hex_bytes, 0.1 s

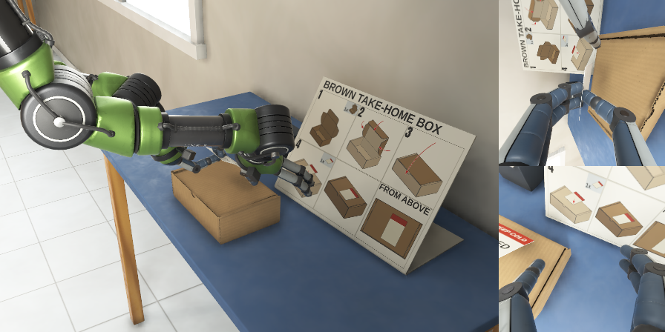R 58 579 962, 39 79 47, 87 -15 -46, 112, tips 0 -65 146, 12 63 147, -12 64 147. L -81 544 1031, 74 47 47, -40 88 -25, 0, tips 0 7 145, 12 -6 146, -12 -7 146. Base. Camera 1528, -1 49 87, 100 1 0

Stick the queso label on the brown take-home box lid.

8008008008008008001D48008008008008008008008008007FD87581978E8017FFFFF800800800800800800800800800800800800
